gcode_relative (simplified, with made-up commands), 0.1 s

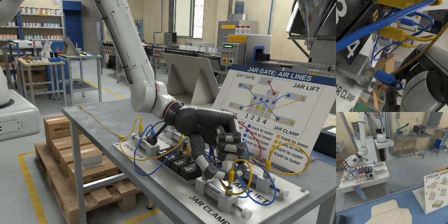R 438 -562 88, -34 -83 -45, 93 -36 -4, 0, tips 25 51 155, 26 78 157, 10 64 88, -14 61 79, -31 59 72. Base. Camera -2 -849 390, 63 72 -29, 76 -65 2

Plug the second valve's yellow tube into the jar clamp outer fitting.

G91 G1 X0.0 Y-0.1 Z-1.2 A0.0 B0.0 C0.0 S0.2
